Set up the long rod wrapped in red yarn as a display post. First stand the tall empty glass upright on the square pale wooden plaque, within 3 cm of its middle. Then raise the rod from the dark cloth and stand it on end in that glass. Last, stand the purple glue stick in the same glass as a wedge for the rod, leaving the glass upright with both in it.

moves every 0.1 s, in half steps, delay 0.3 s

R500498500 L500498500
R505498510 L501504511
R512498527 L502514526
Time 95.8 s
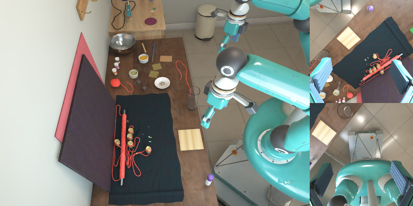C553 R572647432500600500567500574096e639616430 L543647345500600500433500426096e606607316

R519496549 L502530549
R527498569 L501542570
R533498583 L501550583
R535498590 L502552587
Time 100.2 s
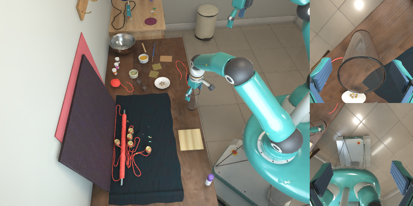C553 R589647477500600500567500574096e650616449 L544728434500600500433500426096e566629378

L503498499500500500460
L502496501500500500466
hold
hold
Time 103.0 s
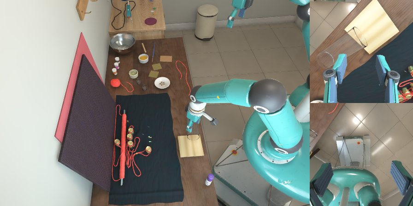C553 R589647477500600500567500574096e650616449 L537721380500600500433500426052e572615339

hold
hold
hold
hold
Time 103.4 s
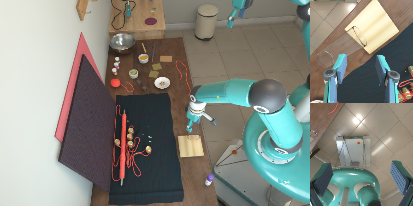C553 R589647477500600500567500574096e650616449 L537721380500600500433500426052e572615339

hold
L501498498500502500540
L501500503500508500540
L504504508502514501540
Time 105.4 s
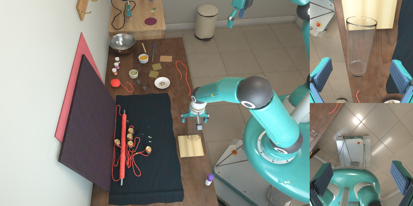C553 R589647477500600500567500574096e650616449 L540730392500600509400500505096e567618346

L500496500500500500500
hold
hold
L500514500
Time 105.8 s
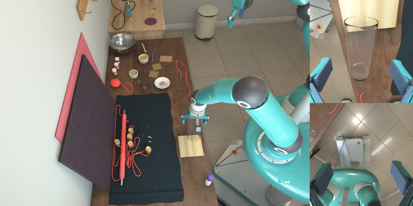C553 R589647477500600500567500574096e650616449 L541734392501600509400500508096e565620347

L502530501
L503542503
L502548505
L503548503
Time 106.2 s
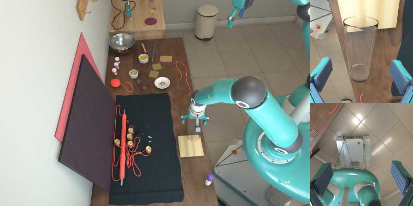C553 R590647477500600500567500574096e650617449 L541736392501600509400500509096e564621348

L503542503500498500500
L501534503
L501526503
L502514501
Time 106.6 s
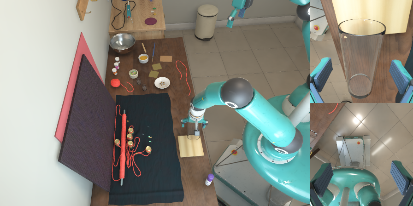C553 R589647477500600500567500574096e650616449 L541747393501600509400500508096e558627352

hold
hold
L500496500500500500460
L500496500500500500460
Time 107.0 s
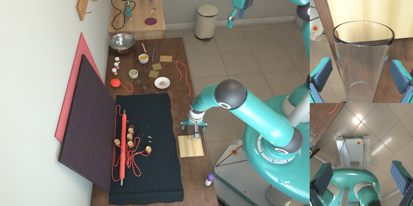C553 R589647477500600500567500574096e650616449 L541752394501600509400500508096e555631355

L500496500500500500460
L501498498500500500460
L501498498500500500465
hold
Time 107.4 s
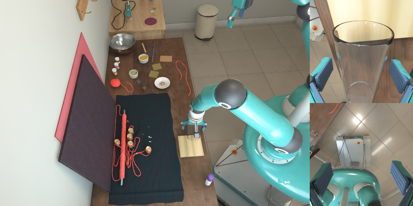C553 R589647477500600500567500574096e650617449 L541752394501600509400500508090e555631355

hold
hold
hold
hold
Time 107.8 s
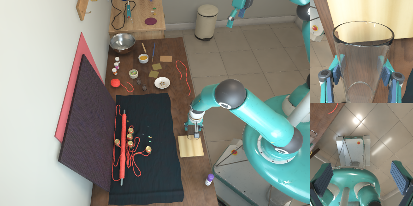C553 R589647477500600500567500574096e650617449 L541752394501600509400500508061e555631355

L500476500
L499458497496502501500
L499454491485504506500
L496458486474506508500
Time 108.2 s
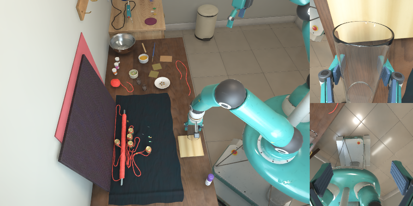C553 R589647477500600500567500574096e650617449 L541751394501600509400501508061e555631355

L493464483468506508500
L493468483465506509500
L494470481465506509500
L494470481467506510500
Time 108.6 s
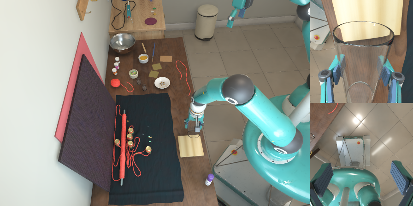C553 R589647477500600500567500574096e650617449 L541743392497600495401498511061e559626355

L496470482467506510500
L493470483465506509500
L494470481465506509500
L494472481465506509500
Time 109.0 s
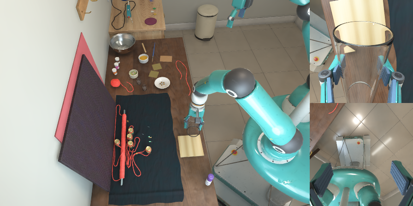C553 R589647477500600500567500574096e650617449 L539737387490595470402495517061e562626362

L494476481466508507500
L494478479466506507500
L493482478467506510500
L493484478465506509500
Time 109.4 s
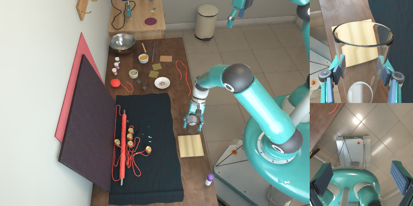C553 R589647477500600500567500574096e650616449 L537731384482582446403493523061e563628369

L493486477465506509500
L493488477465508509500
L493492477465508509500
L491494476467506510500
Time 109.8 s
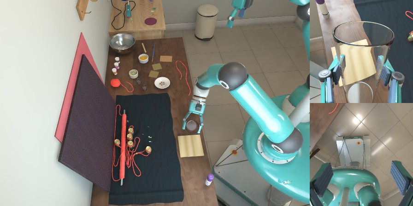C553 R589647477500600500567500574096e650616449 L535728379474564428405494529061e562633376

L491494476467506510500
L491494476466506507500
L493496478468506508500
L494502481470506509500
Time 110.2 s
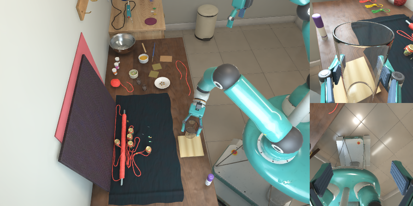C553 R589647477500600500567500574096e650616449 L533727374466542416407496535061e559641383

L497514484479504506500
L499524491489502502500
L501516496
hold
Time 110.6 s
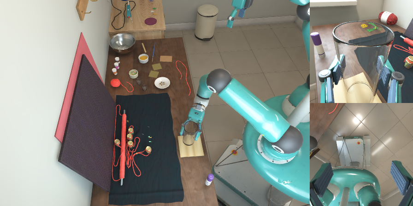C553 R589647477500600500567500574096e650616449 L532728369461518410408500540061e556651388

hold
hold
L500504500
L500512500
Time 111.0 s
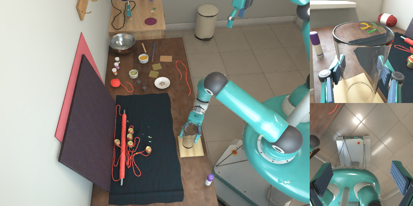C553 R589647477500600500567500574096e650616449 L532731369460515410409500541061e554657389

L501514498
L501514498500500500531
hold
L502500501
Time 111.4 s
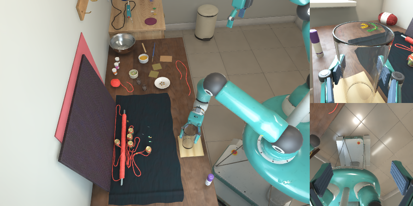C553 R589647477500600500567500574096e650617449 L531733369460516410409500540061e554658389

hold
hold
hold
hold
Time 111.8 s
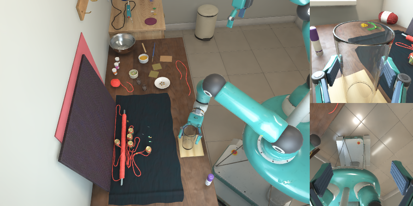C553 R589647477500600500567500574096e650616449 L531735369460516410409500540079e553660390

hold
L503476503
L504450508
L506422513
L507404515500500500460
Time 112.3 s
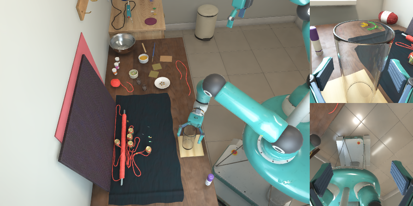C553 R589647477500600500567500574096e650617449 L531735369460516410409500540092e553660390

L500396513504500499460
L486402504513498500460
L460434486523496500460
L438470470532494498460
